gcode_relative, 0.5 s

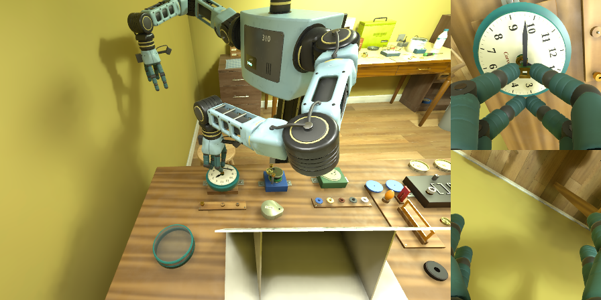R 404 -349 1117, 0 0 -100, 0 100 0, 112, tips 19 -66 131, 19 66 131, -19 66 131, -19 -66 131. L 359 88 942, 0 0 -100, 71 70 0, 7, tips 19 10 132, 19 -13 131, -19 -7 131, -19 7 131. Base. Camera 560 572 1444, -34 -69 -64, -87 49 -6

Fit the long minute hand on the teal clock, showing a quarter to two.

T2 G91 G1 X0.9 Y1.1 Z-6.4 A-0.3 B0.1 C8.5 S0.0
